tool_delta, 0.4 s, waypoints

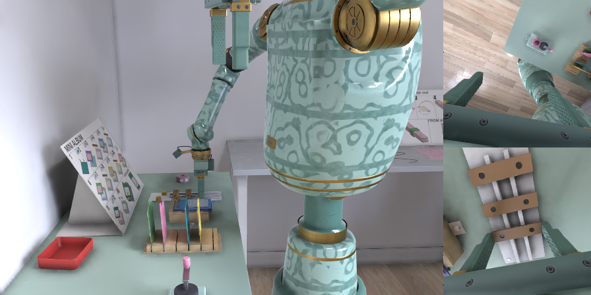R -75 518 1411, 0 100 0, -3 0 100, 79. L 10 29 638, 0 100 0, -24 0 97, 110. Base. Camera 1321, 0 25 97, 100 1 0

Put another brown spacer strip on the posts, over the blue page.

R502494476500500500497 L500500500 B500500500
